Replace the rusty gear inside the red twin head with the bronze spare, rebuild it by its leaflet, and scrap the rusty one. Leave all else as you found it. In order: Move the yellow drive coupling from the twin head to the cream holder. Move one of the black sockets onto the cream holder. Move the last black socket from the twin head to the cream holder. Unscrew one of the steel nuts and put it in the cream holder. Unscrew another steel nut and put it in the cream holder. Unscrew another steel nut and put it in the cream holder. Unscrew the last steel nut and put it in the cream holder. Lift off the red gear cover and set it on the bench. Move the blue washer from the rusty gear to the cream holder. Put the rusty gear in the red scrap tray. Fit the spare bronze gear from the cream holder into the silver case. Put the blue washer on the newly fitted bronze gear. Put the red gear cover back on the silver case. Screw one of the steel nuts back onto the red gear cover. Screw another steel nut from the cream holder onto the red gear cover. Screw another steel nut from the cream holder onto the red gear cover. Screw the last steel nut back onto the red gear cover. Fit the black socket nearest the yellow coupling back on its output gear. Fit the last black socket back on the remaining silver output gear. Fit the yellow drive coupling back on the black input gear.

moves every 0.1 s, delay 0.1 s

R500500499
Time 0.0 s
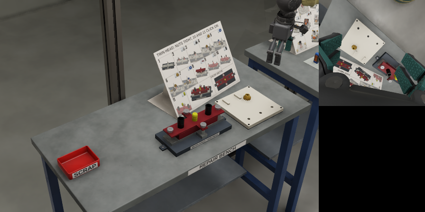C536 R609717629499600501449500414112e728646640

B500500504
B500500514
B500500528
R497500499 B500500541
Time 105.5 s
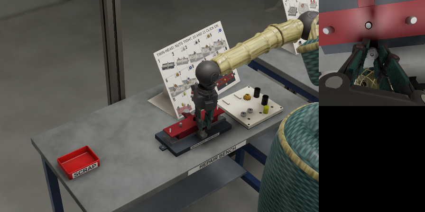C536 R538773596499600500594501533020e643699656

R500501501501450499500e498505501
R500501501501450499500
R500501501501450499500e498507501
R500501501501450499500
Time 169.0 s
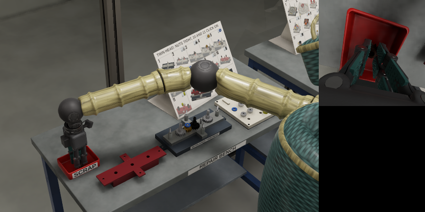C536 R421787558499600501560501420015e536717594

hold
R500504499500500499523
hold
hold
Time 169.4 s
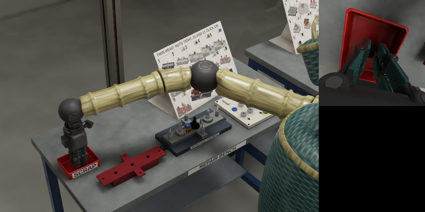C536 R422787558500600501560500420023e536717594

hold
R500498501
R500485501
R500469501
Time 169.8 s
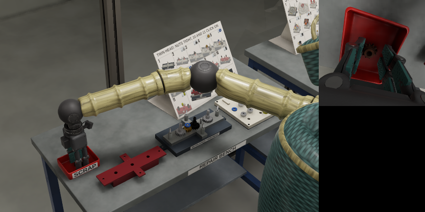C536 R421787558500600501560500420038e536718593

R505459502e506479505
R510458505e510479511
R521466513e519479524
R531475521500500500500e528481536
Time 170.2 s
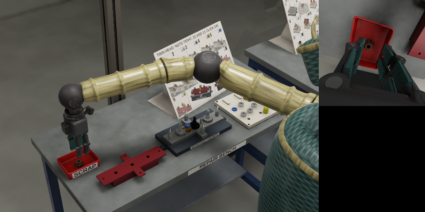C536 R425770559500600501560501420038e539709596

R540486525e533486542
R544495528e537491544
R545500528e539495543
R545500528e540495540
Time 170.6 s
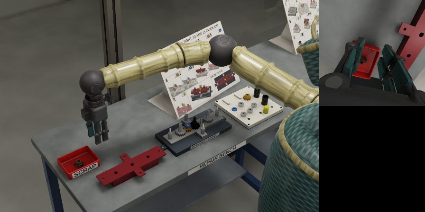C536 R442765570499600501560502420038e553702613

R546500528e540496537
R547500529e542496535
R546500529e543497533
R546501529e543498530
